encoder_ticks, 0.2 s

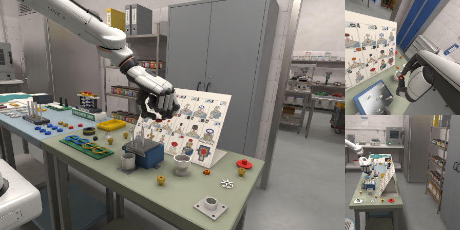R joints 17 -8 125 -54 44 64, 522 -222 181, 10 -2 -99, 45 -89 6, 6, tips 24 47 155, 25 85 157, 9 64 90, -14 60 80, -31 60 72. Torso joints 514. Base. Camera 3 -631 371, 80 55 -25, 57 -82 5
2242,1953,3470,1431,2552,2780,6,24,47,155,25,85,157,9,64,90,-14,60,80,-31,60,72,514,0,0,2048

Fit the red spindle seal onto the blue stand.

2147,1951,3466,1378,2670,2869,0,25,52,153,26,80,155,9,64,90,-15,61,79,-31,60,72,514,0,0,2048
